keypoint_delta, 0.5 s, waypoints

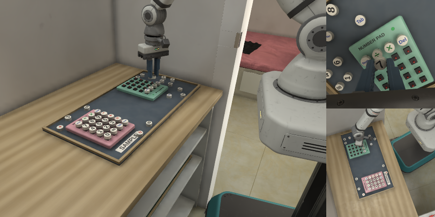R -23 393 928, 1 100 -1, -83 0 -56, 19. Base. Camera 482, 2 51 86, 100 -4 0

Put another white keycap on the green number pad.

R494507542486500486513500514
